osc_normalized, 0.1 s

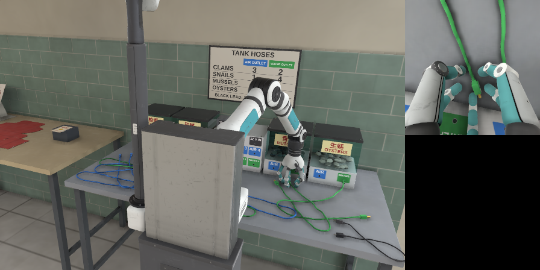R 636 -218 15, 0 0 -100, 58 81 0, 51, tips 0 -34 147, 29 -10 146, 19 27 146, -19 28 147, -29 -9 146. Base. Camera -824 -307 751, 88 34 -34, 37 -93 2

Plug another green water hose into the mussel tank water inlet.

[0.000, 0.000, 0.000, 0.000, 0.000, 0.000, 0.61, 0.000, 0.047, -0.018, -0.055, 0.020, -0.025, -0.038, -0.055, -0.025, 0.036, -0.054, -0.024, 0.049, 0.015, -0.022, 0.000, 0.000, 0.000]
